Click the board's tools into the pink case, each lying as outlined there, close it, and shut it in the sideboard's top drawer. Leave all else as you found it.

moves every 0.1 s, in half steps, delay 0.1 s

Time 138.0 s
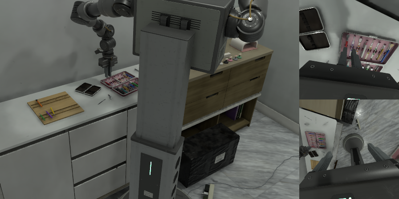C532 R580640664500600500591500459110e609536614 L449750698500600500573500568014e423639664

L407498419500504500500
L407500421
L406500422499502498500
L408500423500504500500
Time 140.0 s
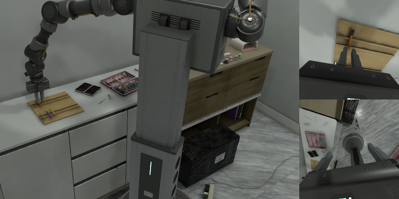C532 R579640663500600500591500459110e609536614 L366754626500600500580500560014e398629632

hold
hold
hold
L500508500
L500516500e506522500
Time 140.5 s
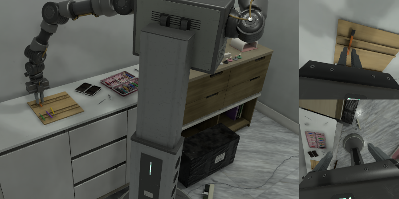C532 R579640664500600500591500459110e609536614 L366754626500600500580500560014e398630632

L502520499
L501516502
hold
L500504500
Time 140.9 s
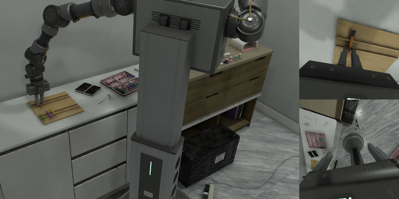C532 R579640664500600500591500459110e609536614 L366758626500600500580500560014e399634631

hold
L500500500500498500486
hold
L500500500500500500500
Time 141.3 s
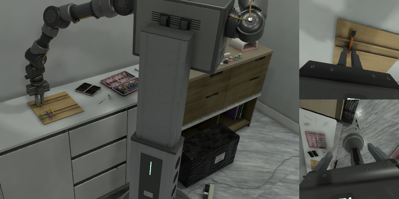C532 R579640664500600500591500459110e609536614 L366758626500600500579500561010e400634631

hold
L501500498
hold
L501494498
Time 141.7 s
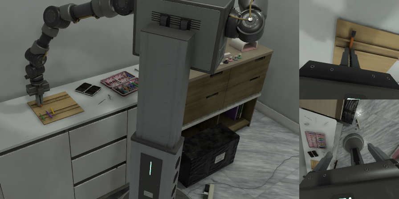C532 R579640664500600500591500459110e609536614 L366758626500600500580500560005e400634631

L500482500
L512470513
L538466530500498500500
L565470549
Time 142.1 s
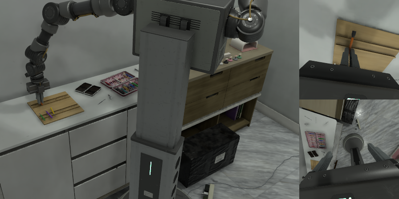C532 R579640663500600500591500459110e609536614 L368755628500600500580500561005e399631632

L581476561500496500500
L590482569
L592490570500496500500
L592494570499496498500
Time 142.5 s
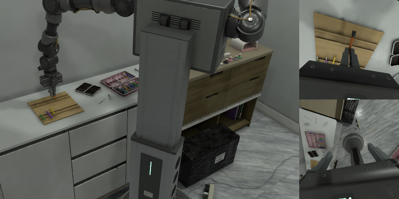C532 R580640664500600500591500459110e609536614 L384750640500600500578500562005e398620639

L592498570499496498500
L592498570500496500500
L594500570500496500500
L592500570500496500500
